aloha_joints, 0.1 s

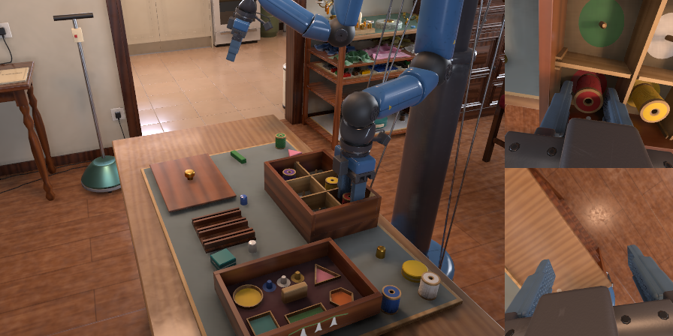R joints 18 2 121 0 -103 0, 471 -343 1022, 32 -11 -94, -31 -95 0, 94. L joints 33 -10 104 0 -94 -24, 329 377 855, 1 0 -100, 16 -99 0, 41. Torso joints 791. Base. Camera 726 1176 1436, -18 -85 -50, -98 21 -2
[0.575, -0.169, 1.816, 0.000, -1.639, -0.412, 0.44, 0.314, 0.030, 2.105, -0.001, -1.791, -0.004, 1.00, 0.791, 0.000, 0.000, 0.000]

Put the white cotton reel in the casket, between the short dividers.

[0.574, -0.169, 1.829, 0.000, -1.652, -0.412, 0.51, 0.314, 0.029, 2.104, -0.001, -1.790, -0.004, 1.00, 0.792, 0.000, 0.000, 0.000]
